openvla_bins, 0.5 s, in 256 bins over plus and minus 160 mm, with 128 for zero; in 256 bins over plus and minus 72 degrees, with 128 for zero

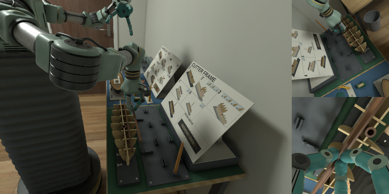R -60 49 700, -5 86 50, -98 6 -21, 1, tips 0 -10 146, 5 5 145, -6 5 145. L -119 -399 842, 5 88 -48, -100 1 -9, 142, tips 0 82 147, 71 -41 147, -71 -41 147. Base. Camera 1367, 7 -86 -51

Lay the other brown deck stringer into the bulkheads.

99 144 136 128 128 129 0 128 127 129 126 130 127 132 130 126 128 128 128 128 128 128 255 128 128 128 128 128 128 128 128 128 128 128 128
